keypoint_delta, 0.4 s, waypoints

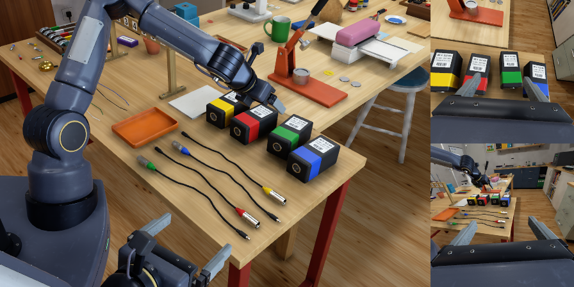R -22 541 443, 53 22 82, 84 -1 -54, 110. L 154 601 950, 53 74 42, 69 -9 -72, 91. Camera 761, 2 62 79, 100 -3 0

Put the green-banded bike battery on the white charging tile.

R500500500499500500499499500 L570544479475522524455501505
